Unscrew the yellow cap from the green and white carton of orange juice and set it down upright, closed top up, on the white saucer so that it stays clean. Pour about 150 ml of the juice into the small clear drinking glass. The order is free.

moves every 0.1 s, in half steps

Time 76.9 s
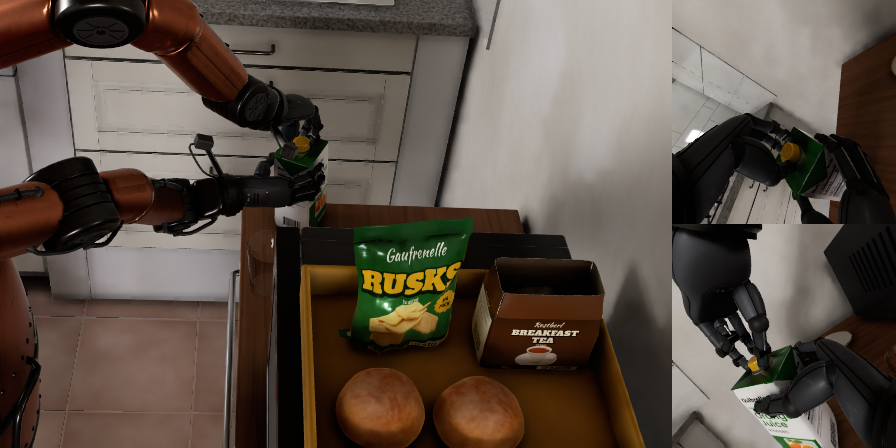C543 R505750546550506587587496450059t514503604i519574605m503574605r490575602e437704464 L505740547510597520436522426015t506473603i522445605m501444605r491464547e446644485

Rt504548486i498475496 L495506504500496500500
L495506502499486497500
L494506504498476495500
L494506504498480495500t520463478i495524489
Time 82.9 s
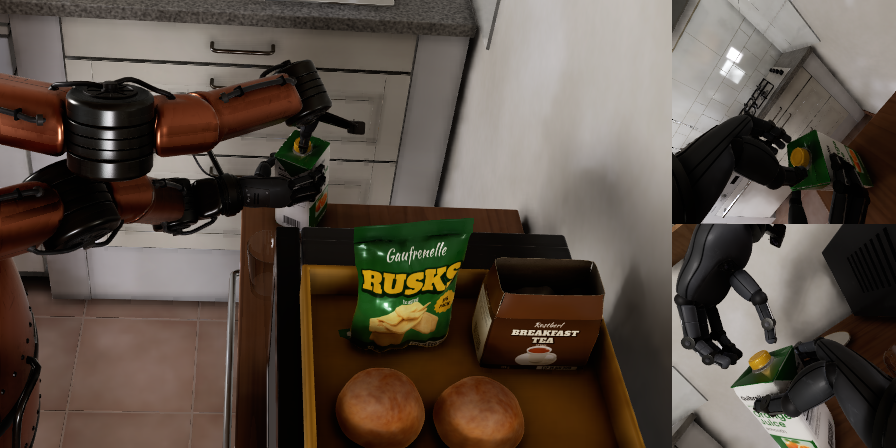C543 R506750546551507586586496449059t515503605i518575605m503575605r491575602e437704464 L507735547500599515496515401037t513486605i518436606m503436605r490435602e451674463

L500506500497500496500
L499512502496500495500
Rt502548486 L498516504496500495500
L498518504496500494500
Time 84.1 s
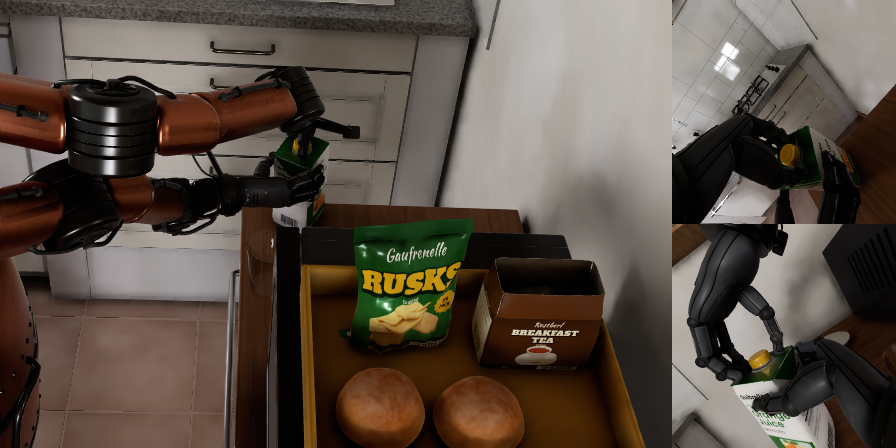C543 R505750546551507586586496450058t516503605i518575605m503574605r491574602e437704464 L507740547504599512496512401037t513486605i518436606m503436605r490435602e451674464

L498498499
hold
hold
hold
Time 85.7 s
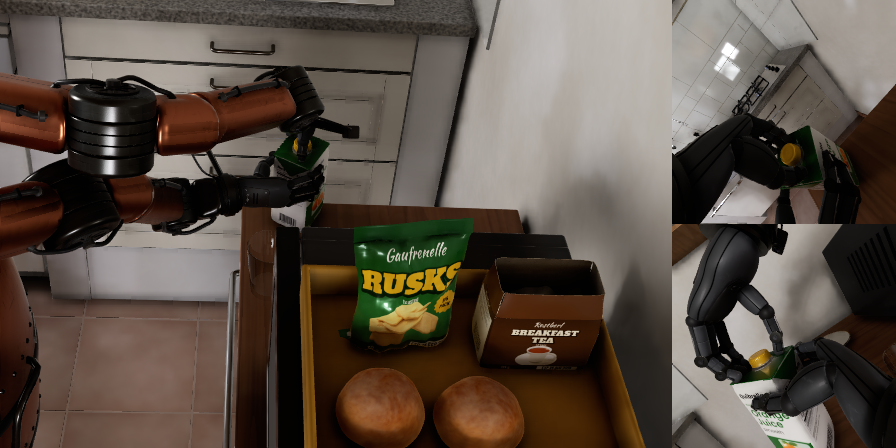C543 R505750546551507586586496450058t518503605i517575605m503574605r491574602e437704464 L507740547504599512496512401037t513486605i518436606m503436605r490435602e451674464

hold
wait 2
Rt498547486m500485497 Lt500491500i500509500m500508500r500509500
Lt500488500i500513500m500512500r500512500
Lt500488500i500512500m500512500r500512500
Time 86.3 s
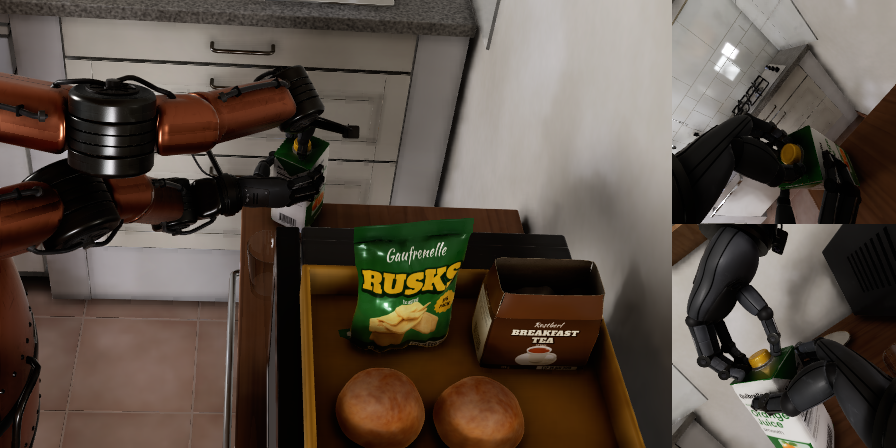C543 R505750546551507586586497450058t518503605i517575605m503574605r491574602e437704464 L507740547504599512496512401024t513479605i518443606m503442605r490442602e451674464

Lt500501500i500503499m500505500r500506500
Rt497546488i499474497r501494500 Lt501489497i500509497m500502499r500505500
Rt497544488i499475497m500486497 Lt503472489i499517494m500506497
Rt497543489i500476497 Lt505459478i499525489m500510495
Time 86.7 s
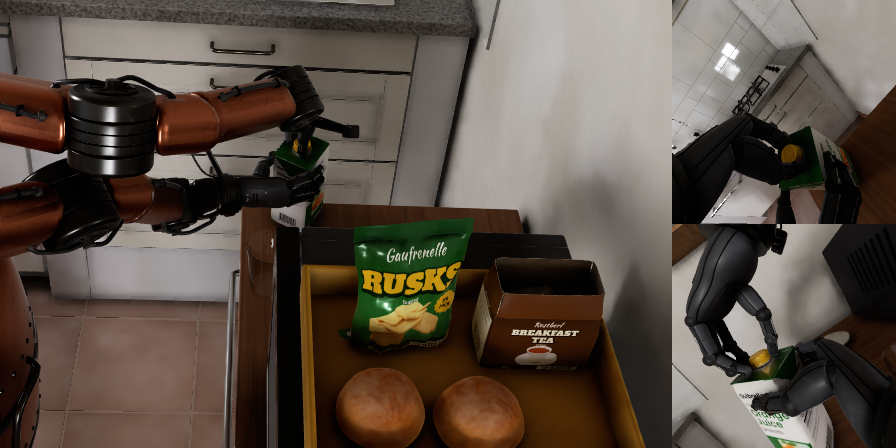C543 R505750546551507586586496450058t518503605i516575605m503574605r491574602e437704464 L507739547504599512496512401020t513478605i518445606m503445605r490450602e451674464

Rt496542490i500477498m500487498 Lt505459477i499526488m501512495
Rt497545488i500475497 Li499528488m501513495r500501500
Lt504461478i500529487
Rt497547487m500486497
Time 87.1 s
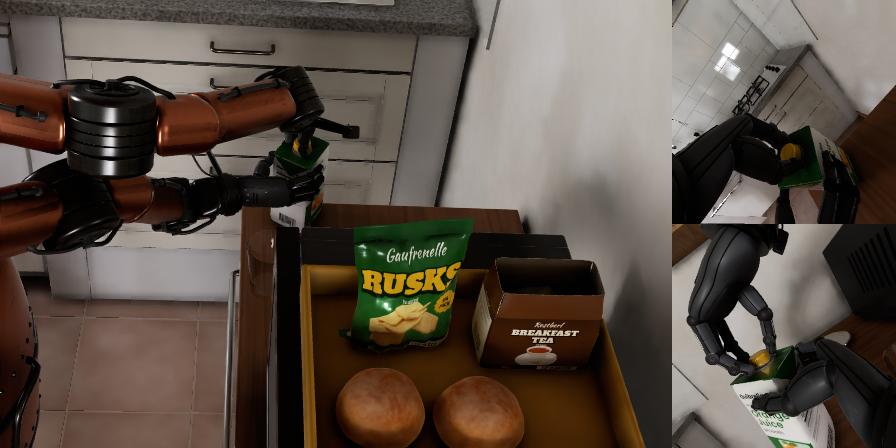C543 R505750546551507586586496450058t517503605i517575605m502574605r491574602e437704465 L507740547504599512496512401018t514475604i518444606m503445605r490451602e451674464

Lt503463479i499528487
Lt503464481i499527488m501513495
Rt497546488 Lt503466483i499526489
Rt496544489 L500502500t503467483i499525489m502512495
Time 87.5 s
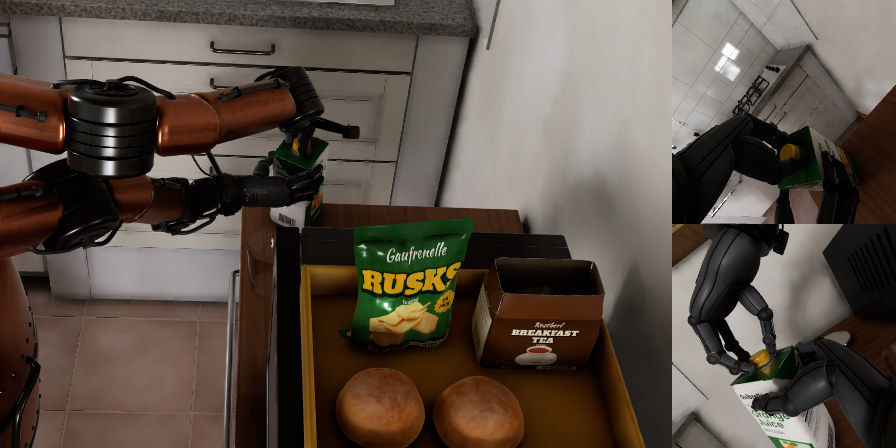C543 R505750546550507586586496450058t517503605i517575605m502574605r491574602e437704465 L507740547504599512496512401018t513475604i517445606m502444605r490452602e451674464

Rt497546488 Lt503468484i499524490
Lt503468485
Rt497547487i500474497m501486497
hold
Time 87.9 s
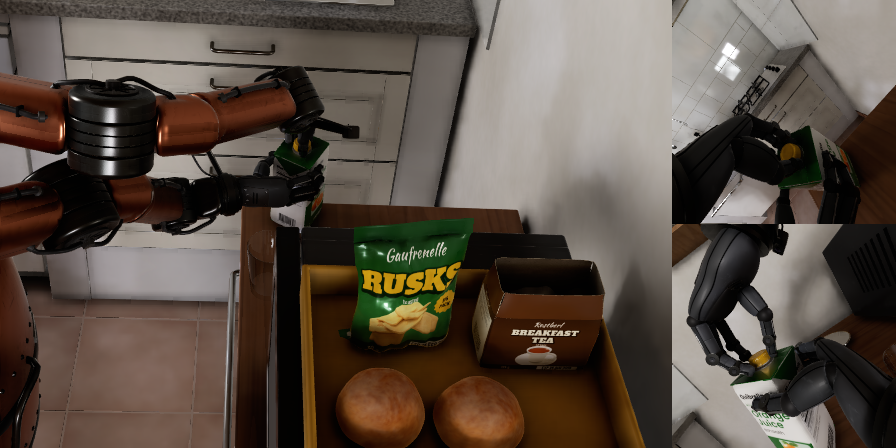C543 R505750546551507586586496450058t517503605i517575605m502574605r491574602e437704465 L507740547504599512497512401017t514476604i522447606m504444605r490452602e451674464

L500502500t501477491i496515494m500508497
Lt500494499i498503499m500502500
L498502499t500502500i500498500m500498500r500498500
Lt500503500i501497500m500496500r500496500
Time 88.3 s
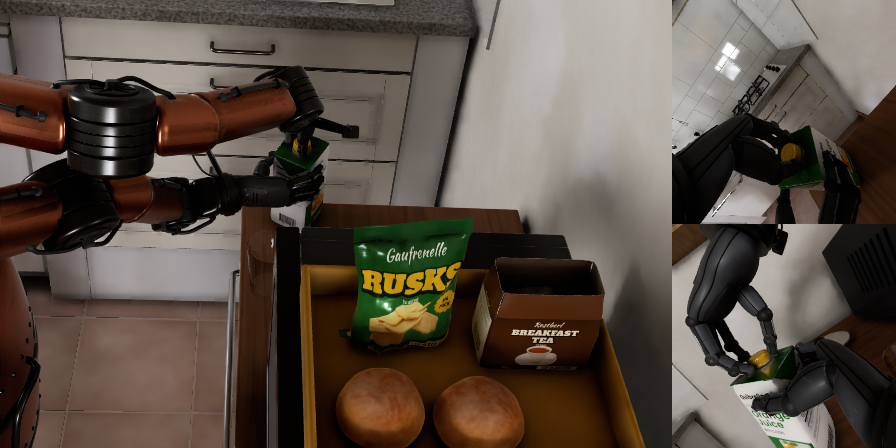C543 R505750546551507586586496449058t517503605i517575605m503574605r491574602e437704465 L506740547504599512497512401021t514478605i521444606m503444605r490451602e451674464

Lt500506499i501494499m500493500r500491500
Lt499506500i498494499m500492500r500489500
Lt499504500m500493500
Lt499501500i497499500m500494500
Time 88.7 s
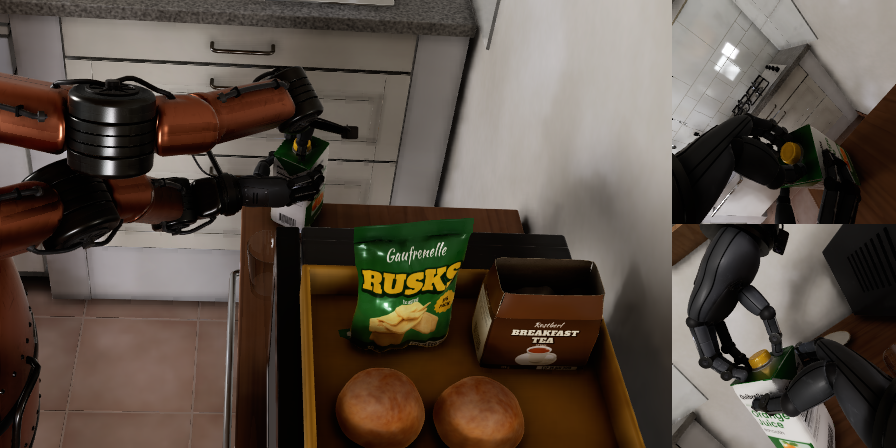C543 R505750546551507586586496450058t517503605i517575605m503574605r491574602e437704465 L506740547504599512497512401033t513483604i520438605m503436605r490441602e451674464

Lt499499500i498501500
hold
Li499501500m500501500
L498500499m500505500
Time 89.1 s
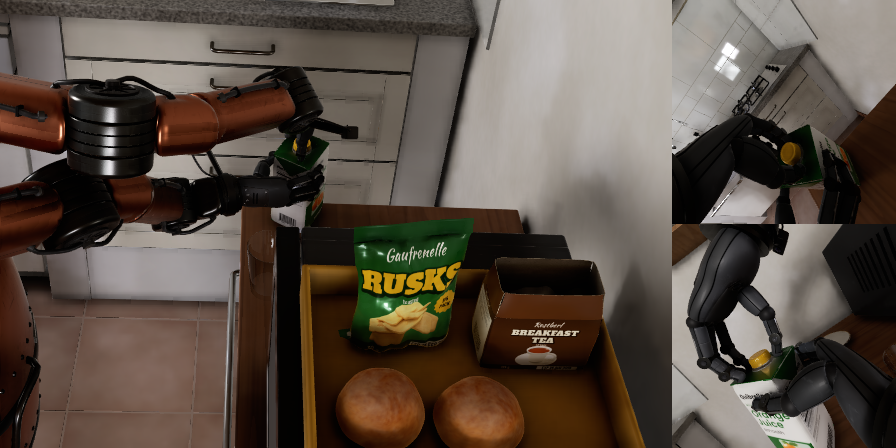C543 R505750546550507586586497450058t517503605i517575605m503574605r491574602e437704464 L506740547504599512496512401034t513483604i518439605m503433605r490439602e451674464

L497500501i499501500m500506500
hold
L500500500
Lm500502500
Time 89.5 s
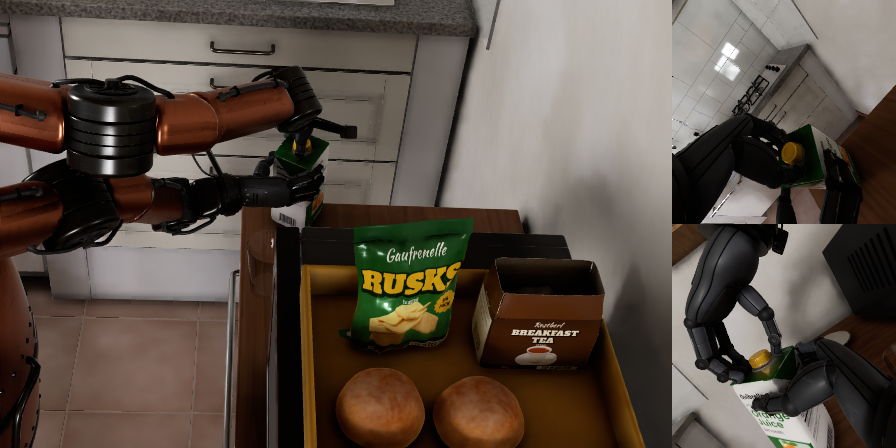C543 R505750546550507586586497450058t517503605i517575605m503574605r491574602e437704464 L506740547504599512496512401031t513482604i517440605m503439605r490439602e451674464

Lm500502501
Lt500493500i500507500m500508500r500509500
Rt496547487 Lt500489500i500511500m500511500r500512500
Lt500489500i500511500m500511500r500509500
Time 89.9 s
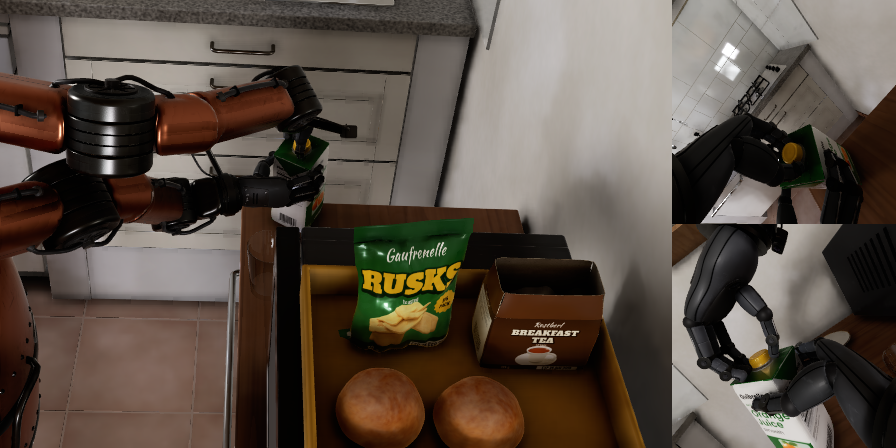C543 R505750546551507586586497450058t517503605i517575605m503574605r491574602e437704464 L506740547504599512496512401022t512479605i517443606m503445605r489446603e451674464

Lt501491498i500505499m500500499r500502499
Lt503475489i499513494m500502497
Lt506461479i499522489m500507495
Lt506462479i499525489m501509496
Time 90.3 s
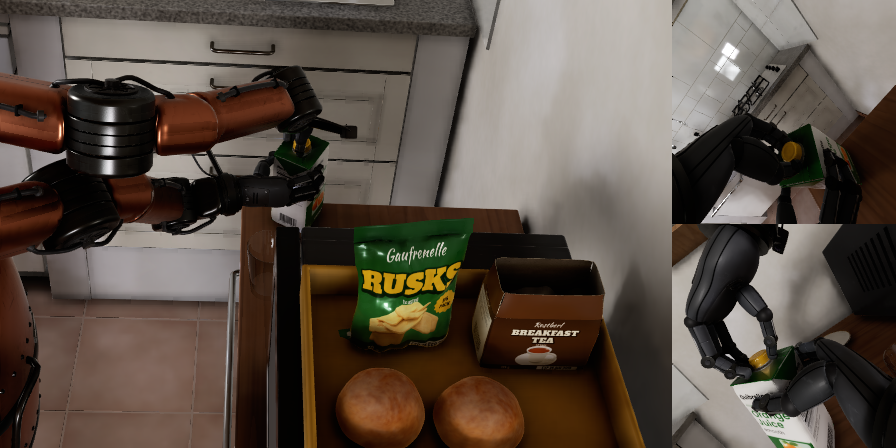C543 R505750546550507586586497450058t516503605i517575605m503574605r491574602e437704465 L506740547504599512496512401018t512475604i517442605m503445604r489448602e451674464

Lt506463480i500528488m501512496r500502500
Li499529488
hold
Lt506467483i499526489m500510496
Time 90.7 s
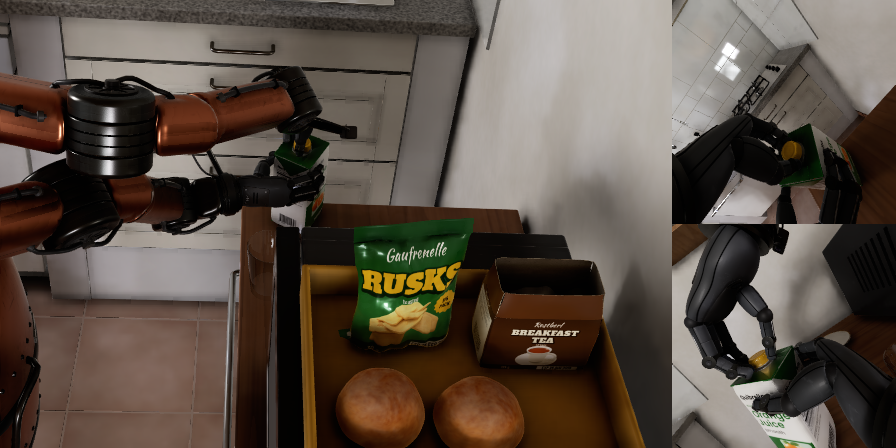C543 R505750546551507586586497450058t516503605i517575605m503574605r491574602e437704465 L506740547504599512497512401017t511475604i518443605m503446605r489450602e451674464

Lt506471486i499523491m500508497
Lt505473488i499522492m501507497
Lt505472488
Lt505468484i497524490m501509497
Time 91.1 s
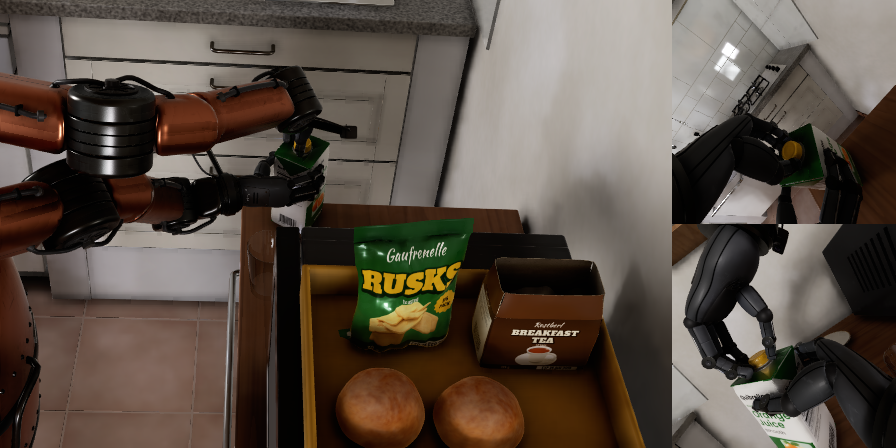C543 R505750546551507586586497450058t516503605i517575605m503574605r491574602e437704465 L506740547504599512497512401018t512475604i518443606m504446605r489450602e451674464

Lt505472487i498523491m500508497
Lt505470486
Lt506466482i496526489m500509496
Lt506469486i500524491m501508497
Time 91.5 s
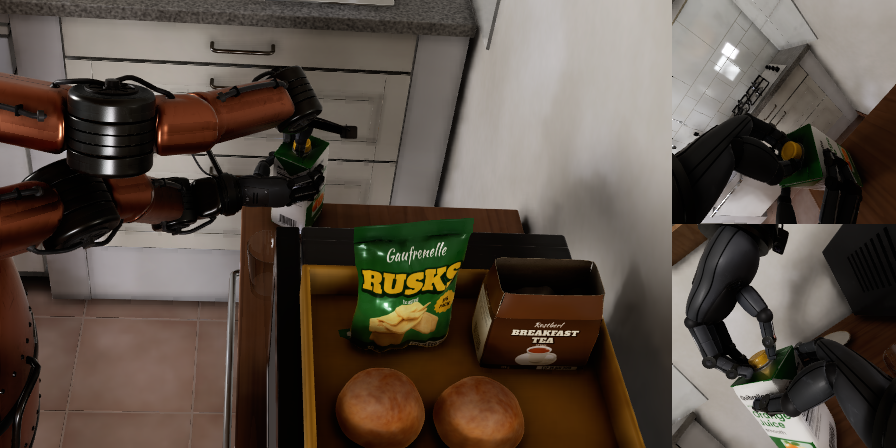C543 R505750546550507586586497450058t516503605i517575605m503574605r491574602e437704464 L506740547504599512496512401018t512475604i516443605m503446605r489450602e451674464

Lt507466482i500526489m501510496
Lt506468484m501509497
Lt506466482m501510496
Lt506463479i495528487m501510496
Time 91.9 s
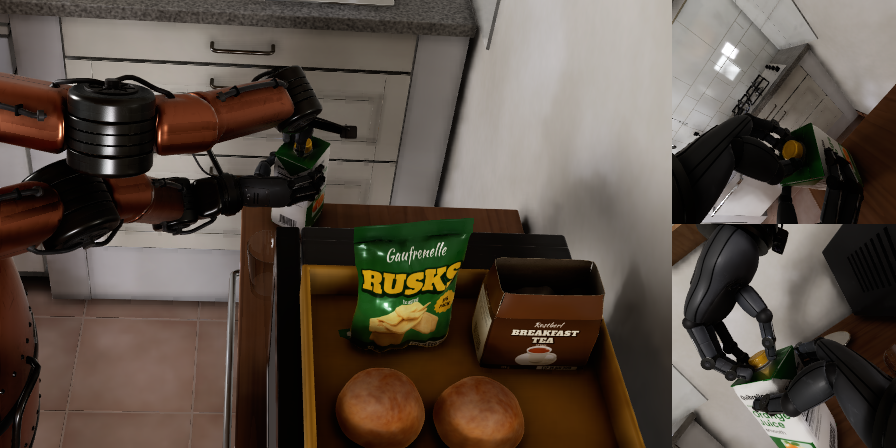C543 R506750546551507586586497449058t516503605i517575605m503574605r491574602e437704464 L506740547504599512497512401017t513475604i523444605m504447605r489450602e451674464

Rt497546488i500475497
Rt497545489m501486498r500494500
Lt507466482i498527488m500509496
Rt497546488 Lt506472487i499523491m500507497
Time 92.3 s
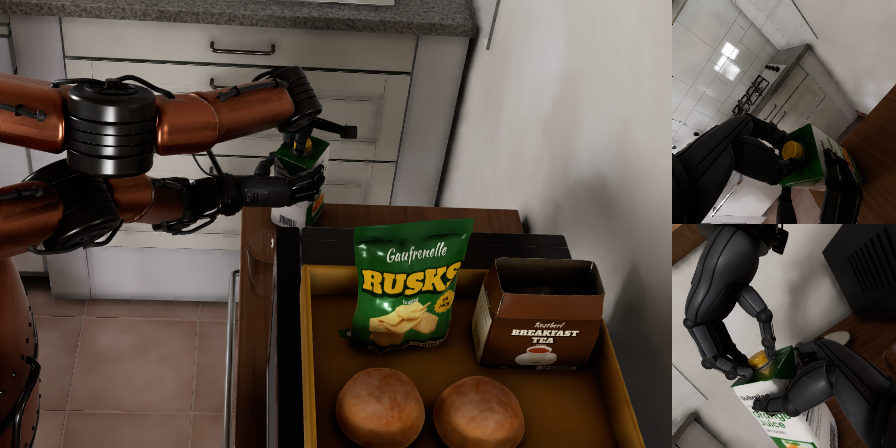C543 R505750546551507586586497450059t516503605i517575605m503574605r491574602e437704464 L506740547504599512496512401017t512475604i518443605m504446605r489450602e451674464

Rt498548486i500473496m500485497 Lt506470485i499525490m500508496
L503502499t506466482i499527488m501509496
L504502500t506467483i498526489
Lt506472487i498524491m501507498
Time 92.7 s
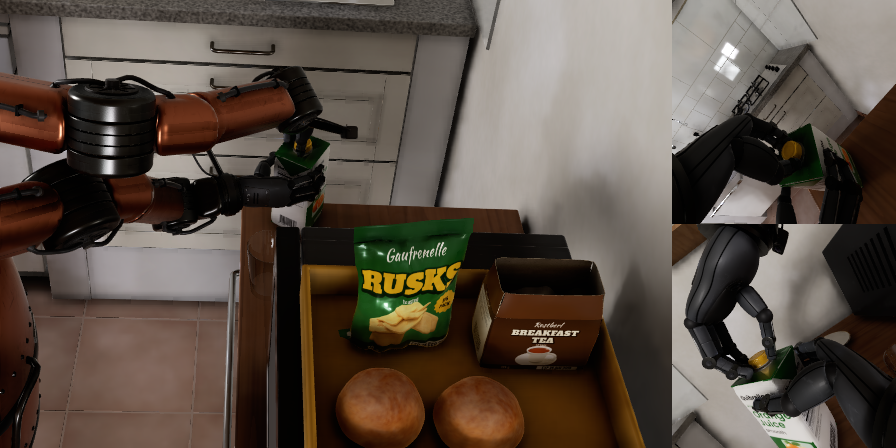C543 R506750546551507586586497450059t516503605i517575605m503574605r491574602e437704464 L506740547504599512496512401017t512475604i518443605m504446605r489450602e451674464

Lt507468484i499526489m500509497
Lt507465481i499528488m500510496
Lt507463479i498529486m500511495
hold
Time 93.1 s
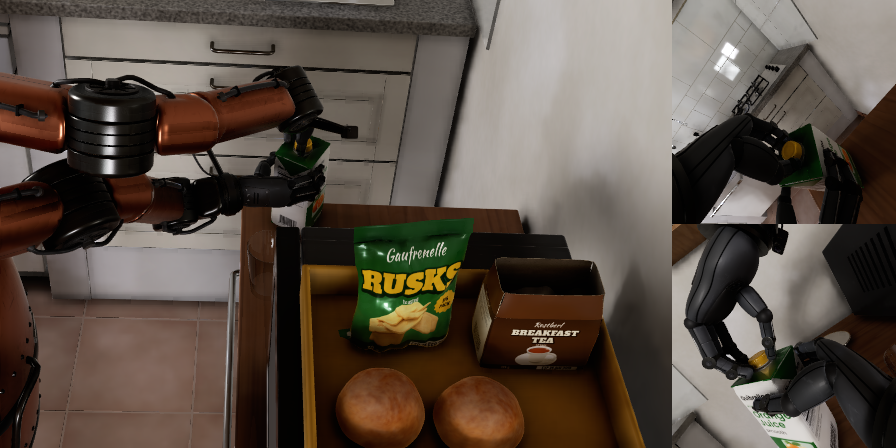C543 R506750546551507586586497450058t516503605i517575605m503574605r491574602e437704464 L506740547504599512496512401017t512474604i519443606m503446605r489450602e451674464

hold
Li499529487
hold
hold
L503502499501500503500t507469485i500524491m501508497
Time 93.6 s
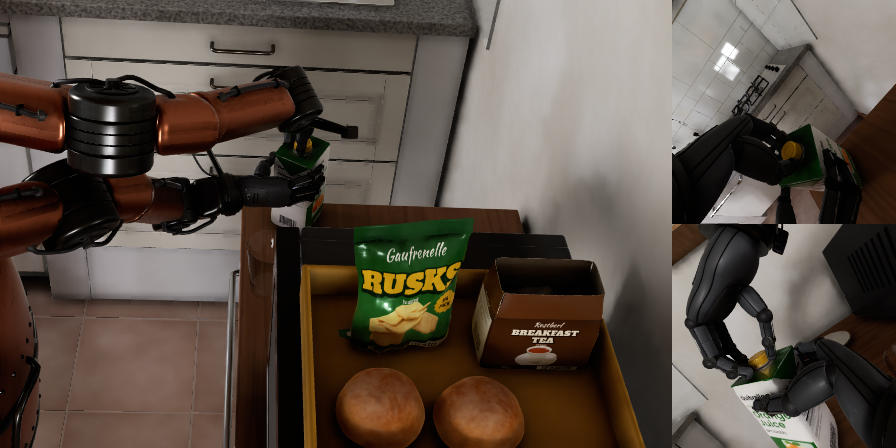C543 R506750546550507586586497450059t516503605i517575605m503574605r491574602e437704464 L506740547504599512496512401017t512474604i517443605m502446605r489450602e451674464

L503502499502500505500t503487496i500510498m501503499e502498505
Lt500501500i499499500m500499500r500499500e503492508
L502502501t499503500i497497500m500497500r500497500
Lt500505500i499495500m500496500r500494500
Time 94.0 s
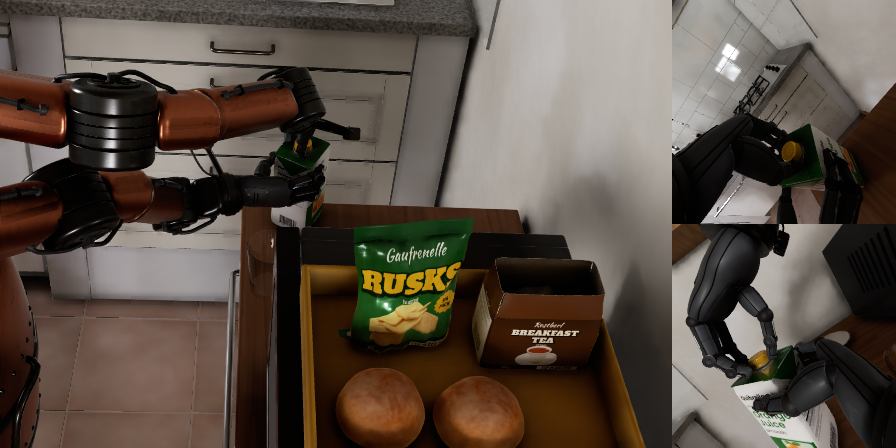C543 R506750546551507586586497450058t516503605i517575605m503574605r491574602e437704465 L506740547502599512496512401021t512477604i518441606m502444605r489449602e451673465

Lt501507500i499495499m500494500r500490500
Rt499549486 Lt501507500i500498499m501494500
Lt501506501i500502500m501498500
Lt502504501
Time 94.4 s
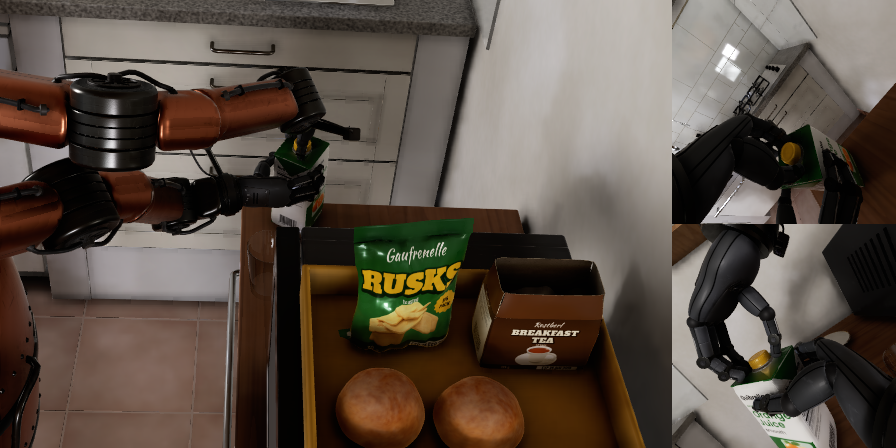C543 R505750546551507586586497450058t516503605i517575605m503574605r491574602e437704464 L506740547502599512496512401031t512482604i517437605m503438605r489440602e451673465

Lt502503501
Lt501497501i500506500m500504500r500504500
Lt501490501i500507500
Lt501493500m500504500r500504500
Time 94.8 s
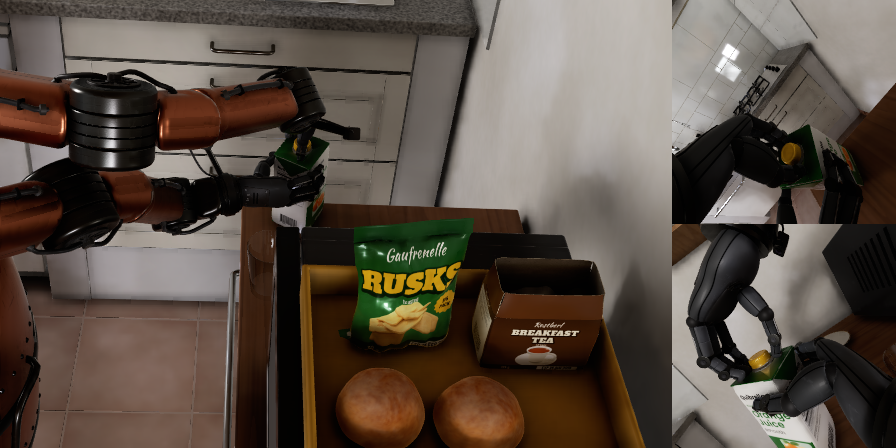C543 R505750546550507586586497450058t516503605i517575605m503574605r491574602e437704465 L506740547502599512496512401027t512482605i517442606m503442605r489442602e451673465

Lt501493499i500502499m500504500r500504500
Lt501493499m500504500r500504500
Lt501498499i500504499m500499500r500506500
Lt502482495i500513497m500504499
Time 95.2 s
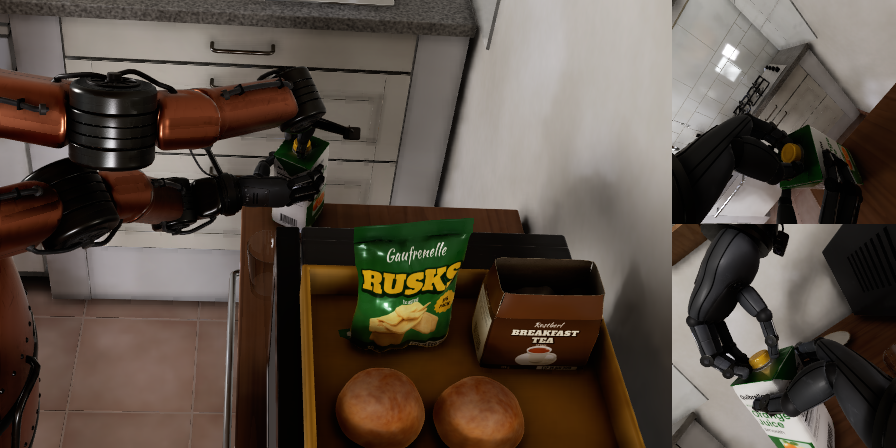C543 R505750546550507586586497450058t516503605i517575605m503574605r491574602e437704465 L506740547502599512496512401023t512479605i517443605m503444605r489447602e451673465

Lt504467486i499521493m500508497
Lt507458477i499527489m501512495
Li499527488
Li499528488m501512495r500501500
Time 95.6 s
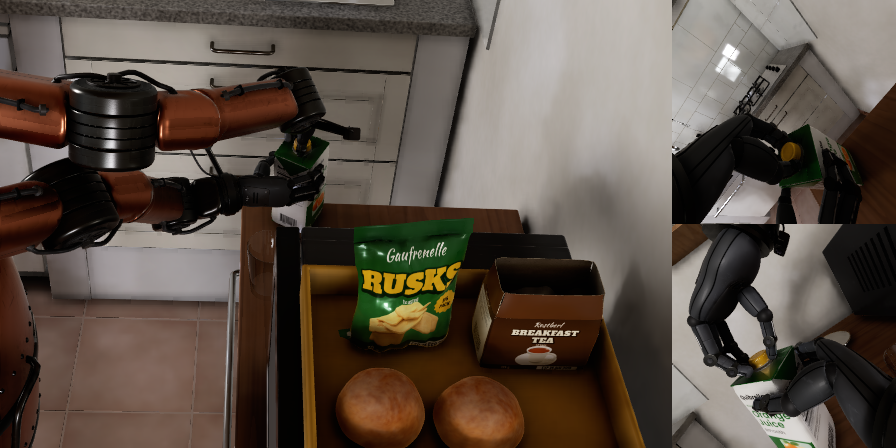C543 R505750546550507586586497450058t516503605i517575605m503574605r491574602e436704465 L506740547502599513496513401018t511475604i518443606m503445605r489450602e451673465

Lt507463480
L503502499t506465482i498525490m500511496
Lt505469485i497523491m500510496
Lt505472488i497521493m500508497
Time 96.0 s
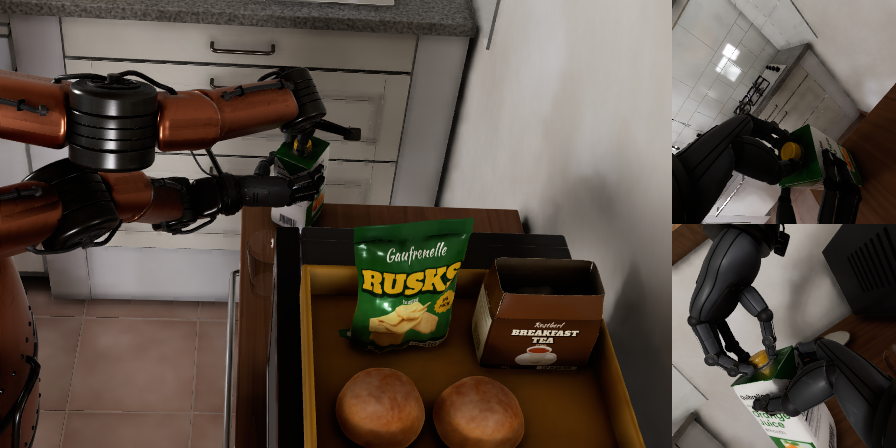C543 R505750546551507586586497449058t516503605i517575605m503574605r491574602e436704465 L507740547502599513496513401018t511475604i520444606m503445605r489451602e451673465

Lt506475490i497519494m501508497
Lt506477491i498518494
Lt505479492i497517494m501507497
Lt505481494i497516495e501488507
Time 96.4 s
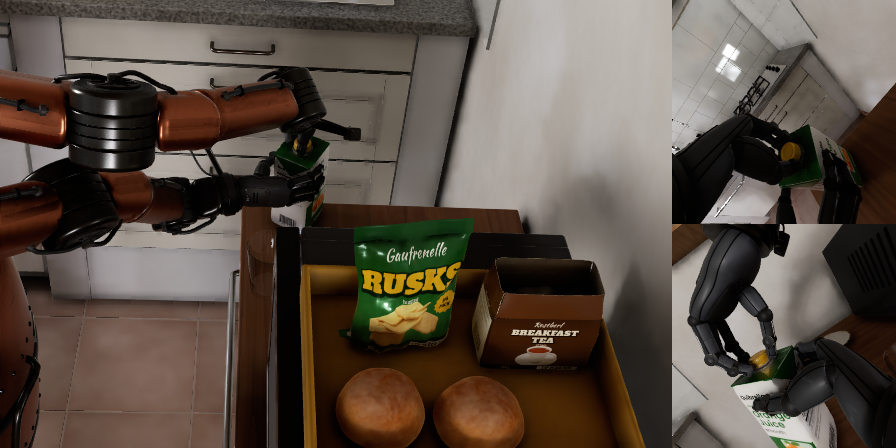C543 R505750546551507586586497450058t516504605i517575605m503574605r491574602e437704465 L507740547502599513496513401019t511475604i519443606m503444605r489451602e451673465

Lm501506498e501480512
L500502500500498500500t505475490i498520493m501507497e501482512
L500502500500488500500t507463480i498527488m501511495e503500508
L502502501503476499500t508460478i499528487m501512495
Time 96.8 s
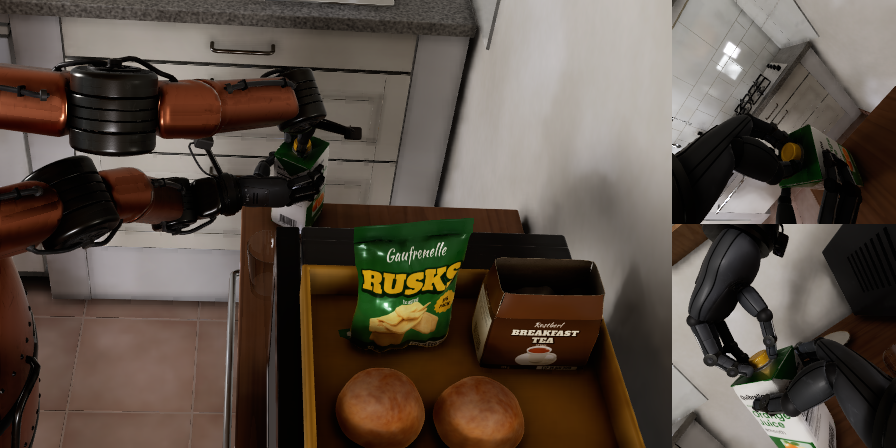C543 R505750546551507586586497450058t516503605i517575605m503574605r491574602e437704464 L506740547501599512500512401019t511476604i518444606m503445605r489451602e452670467

L501502503503468499500t508460477i498530486m500513494r500501500
L498502504503468499500
L498502504503478499500t511460477m500514494
hold
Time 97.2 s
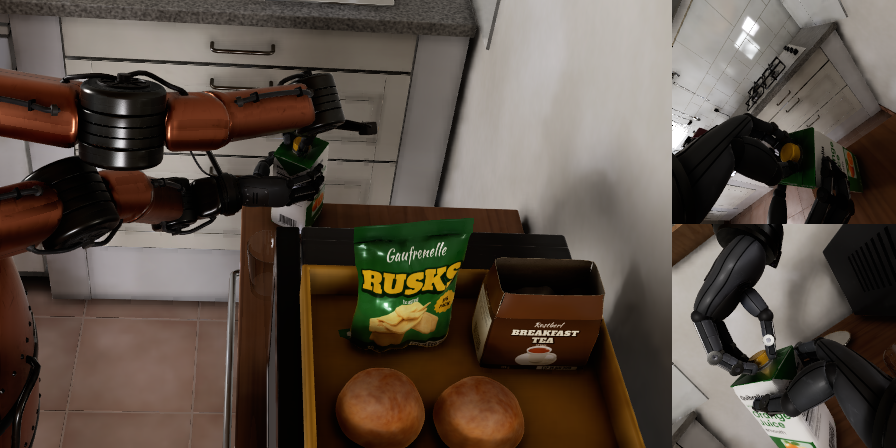C543 R505750546550507586586496450058t516503605i517575605m503574605r491574602e437704465 L507740547500599514520514403017t507475603i519445606m502445605r489452602e453676469

hold
L497502501502484501500t515460477e503502513
L497502501503472499500
Rt500549485i499473496 L499502502501480498500
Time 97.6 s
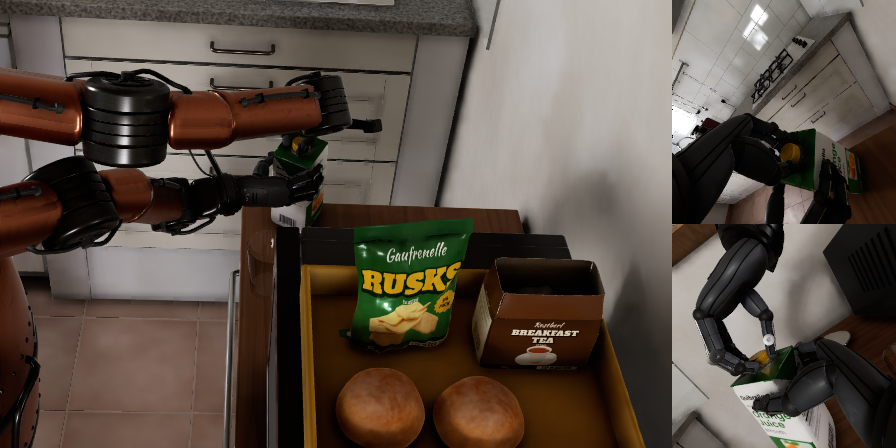C543 R505750546550507586587496450059t516503605i517575605m503574605r491574602e437704465 L506740547499599515530515406016t505474603i519446606m502445605r489452602e454677472

L499502502500492500500
Lt518460477
hold
L499502502500496500500t519460476
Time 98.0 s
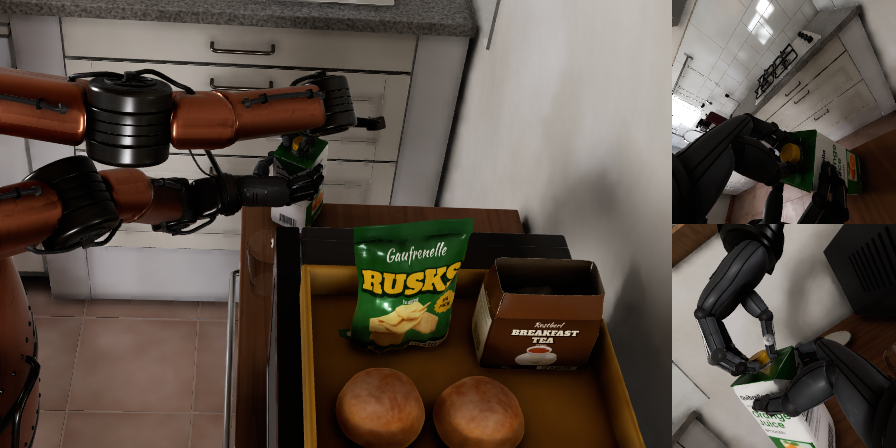C543 R505750546550507586587496450058t516503605i517575605m503574605r491574602e437704465 L506740548499599515533515407016t505474603i520446606m502445605r489452602e454677473

L497502501502486501500
L497502501502476501500
L499502502502480501500t520460476i497529486
hold
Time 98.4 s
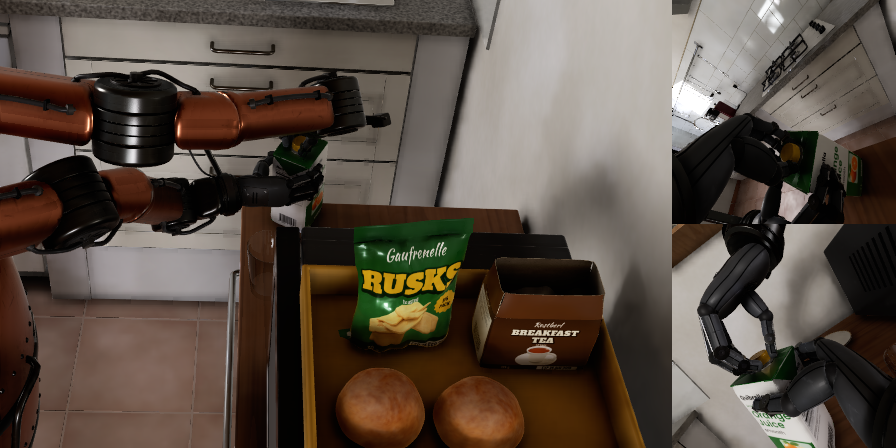C543 R505750546550507587587496450058t516503605i516574605m503574605r491574602e437704465 L506740548497599516543516411016t506475603i520446606m502445605r489452602e455680476

hold
hold
L499504502501484498500t520459475
L501504503501472498500
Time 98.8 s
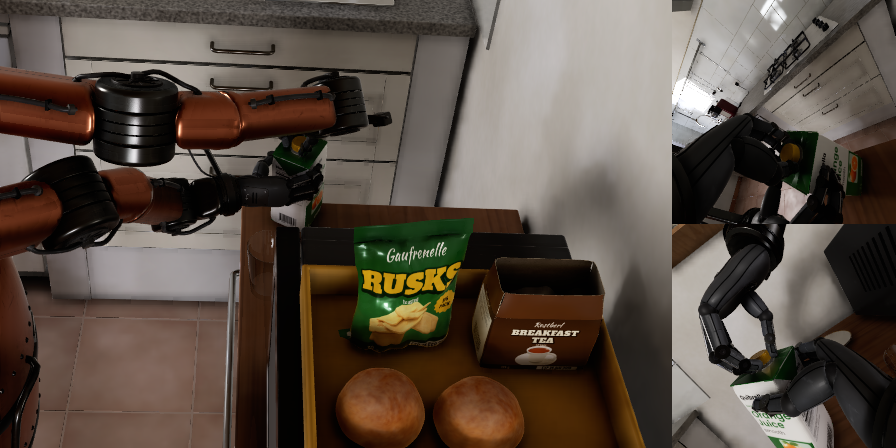C543 R505750546549507587587496451058t516503605i516574605m503574605r491574602e437704464 L506740547497599516547516413017t507475604i519446606m502445605r489452602e456680477

L501504503502480501500
hold
L499504502500496500500
hold
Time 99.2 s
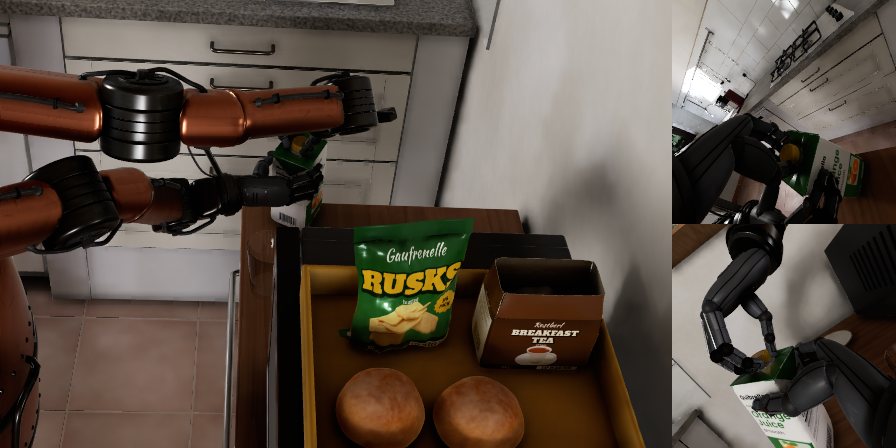C543 R505750546549507587587496451058t516503605i516574605m503574605r491574602e437704464 L507740548495599516553517417016t506475603i519446606m502445605r489452602e457682481

L499504502500494500500
L495502506500488500500
L490500511501484498500
L491500509501486498500
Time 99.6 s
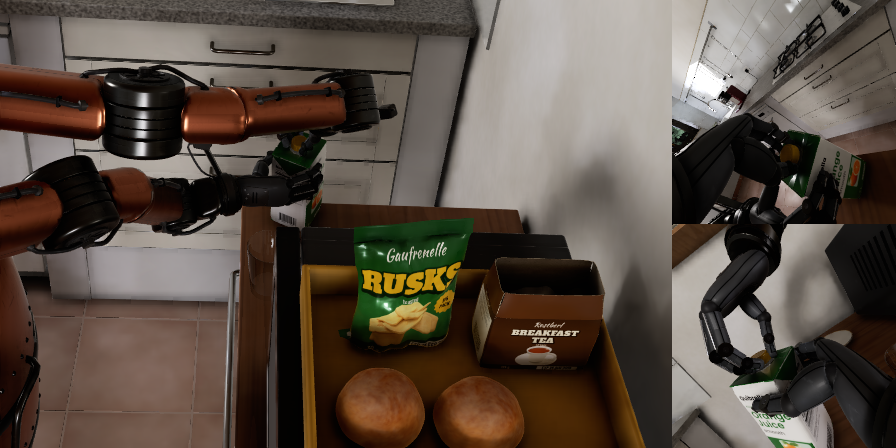C543 R505750547549507587587496451059t516502604i517574605m503573605r491573602e437704464 L506740548495599516558516420016t505475603i519447606m502445605r489452602e457682483

hold
hold
L490500511500486500500
L486500515500478500500t522458474i498527486m502514493
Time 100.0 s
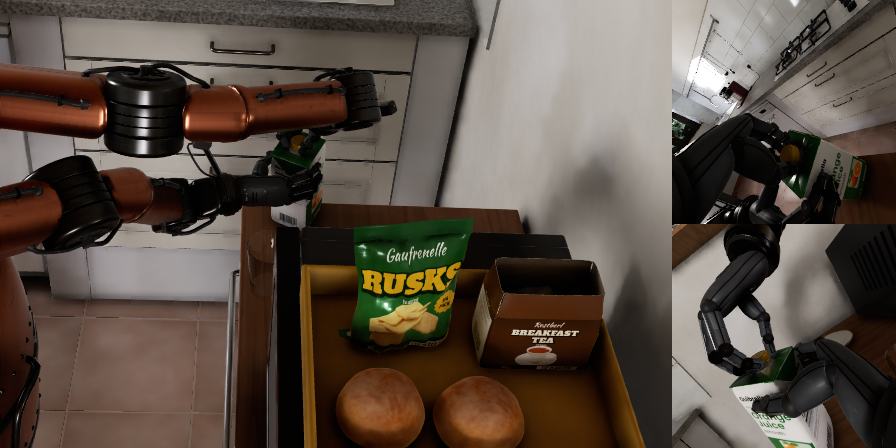C543 R504750547549507587587496452059t515502604i517573605m503573605r491573602e437704465 L506740549495599515561515422016t504475603i519448605m502445605r489452602e457682484

hold
L491500509502492501500i499526487m501511495
Rt501550486i500476496m500487497 L492500507
hold
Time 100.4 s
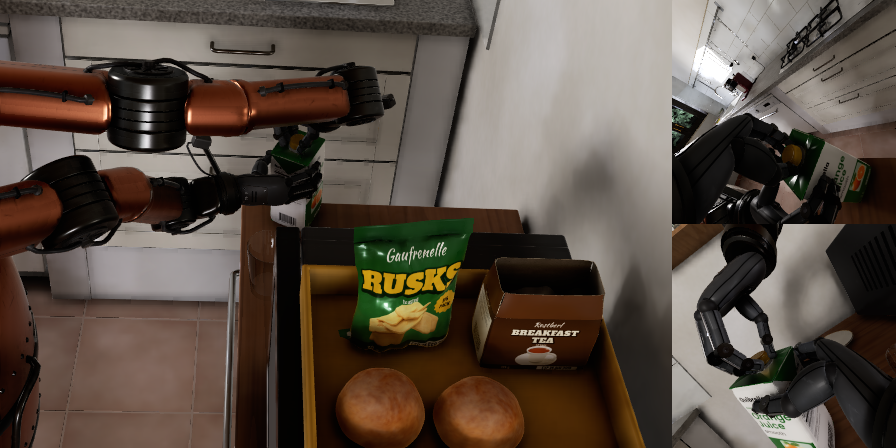C543 R504750547549507587587496451059t515502604i517573605m503573605r491573602e436704465 L505740549495599515566515426016t504477604i517448605m503448604r489452602e457683487

L495500509t518463483i499520492m500508497
Rt501549487r500495499 L502500501500496500500t507487497i500507498m500503499
L507498495496496498500t500501500i501499500m500499500r500499500
L509494491496498495500t501503500i501497500m500496500r500496500
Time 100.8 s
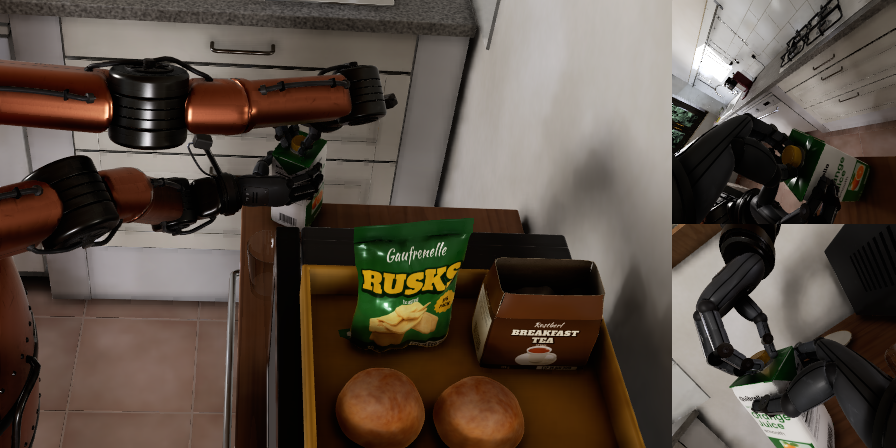C543 R505750546550507587587496451059t516502605i517574605m503573605r491573602e437704465 L506740549495599513567513427018t502478603i517447605m503447604r489451602e458683488

L506488492494500495500t503504500i500494500m500495500r500494500
L499476497484500492500t508511500i500487499m500487500r500488500
L494470504477506493500t509510500m500490500r500489500
L493478505483540498500t507505501i500494500m500495501r500490500
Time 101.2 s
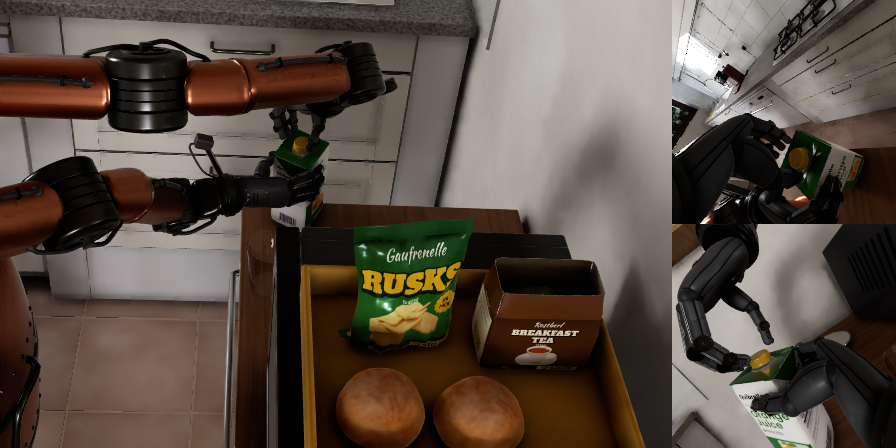C543 R505750546550507586586496450058t517503605i517574605m502573605r491573602e437704464 L506736548500600502566502425038t509487604i517436605m503436604r489441602e457676488

L497492501496578500500t503500501m500499501
L500498496500594500500t501498501
L500498496501598498500t501498500i500501500
Rt498548487r500494500 L500500500501598498500
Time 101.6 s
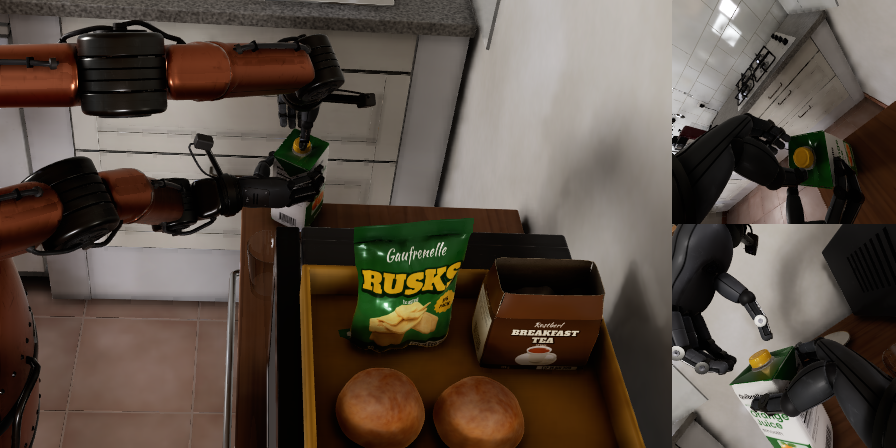C543 R505750546551507586586497450058t518503605i517574605m502573605r490573602e437704465 L505735548500600499508499400039t512487605i517435605m503435605r489435602e452661475

L499500502503598499500
L499500502502598501500
L502498501500596500500
L502496501499590497500
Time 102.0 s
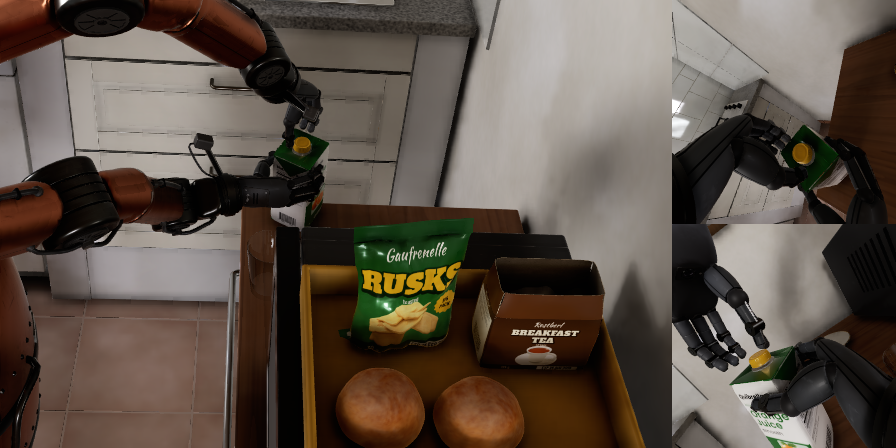C543 R505750546551507586586497450058t517503605i517574605m502573605r490573602e437704465 L505735548499600500440499420038t512486604i517435605m503435605r489435602e444640491

L503496499499584497500
L504494500501576498500
Rt497548487 L504494502501568498500
L501496503499562497500
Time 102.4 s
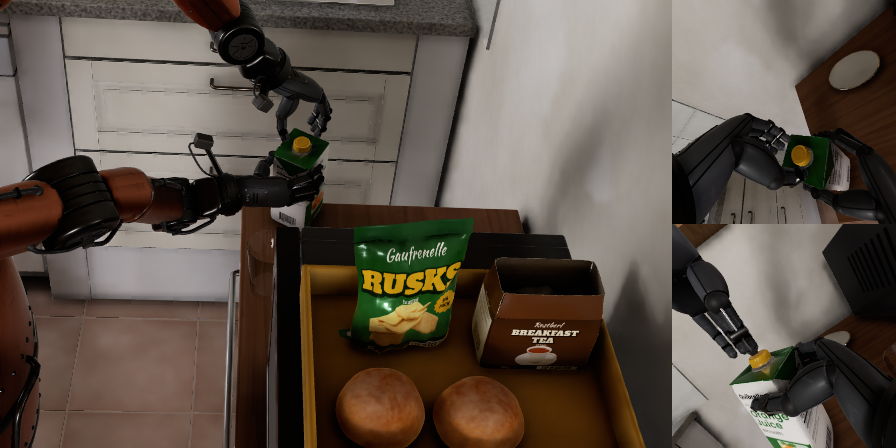C543 R505750546551507586586496450058t517503605i517574605m502573605r490573602e437704464 L505735547499600500406499466038t512486604i517435605m503435605r489435602e432633523

L502498505498558499500
L501498507500558500500e448544611
L499498506500560500500
L499500502500564500500e464562583
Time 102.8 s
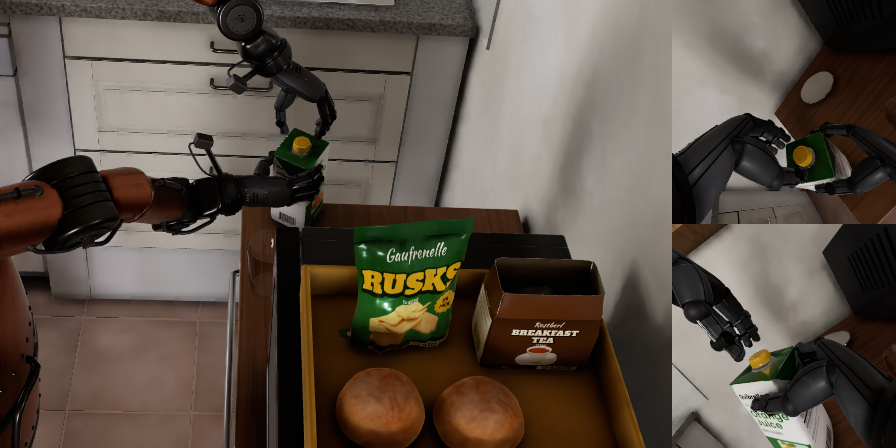C543 R505750546551507586586496450058t517503605i517574605m502573605r490573602e437704465 L505735548500600501401500510038t512486604i517435605m503435605r489435602e421641547

L502500501498578499500
Rt496548487i500475497m501487498r501494499 L503498499498582499500
L500498504499552497500
hold
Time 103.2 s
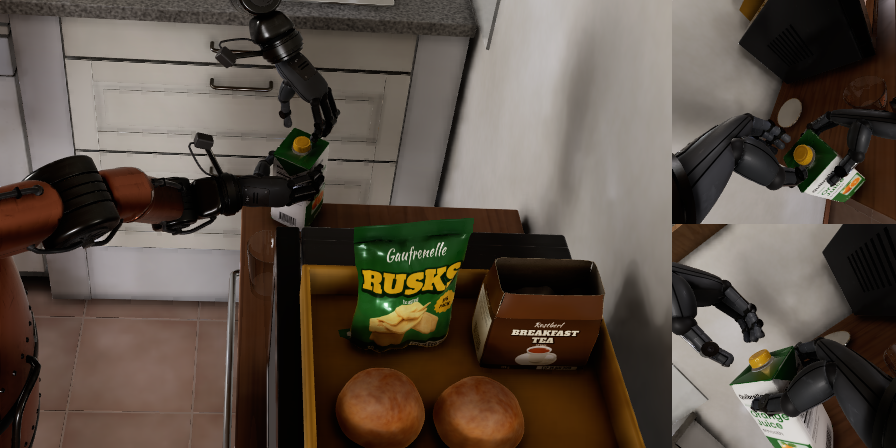C543 R505750546551507586586496450058t517503605i517574605m503573605r491573602e437704465 L505735549500600500418500557038t512486604i517435605m503435605r489435602e418655559

hold
hold
hold
hold
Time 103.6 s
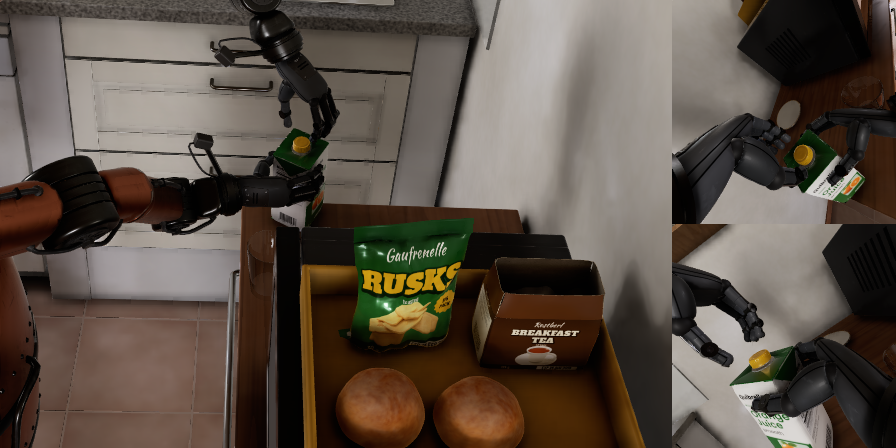C543 R505750546550507586586497450059t517503605i517574605m503573605r491573602e437704465 L505734548501600500418501558038t512486604i517435605m503435605r489435602e418656559

L501502498
L502502496
hold
hold
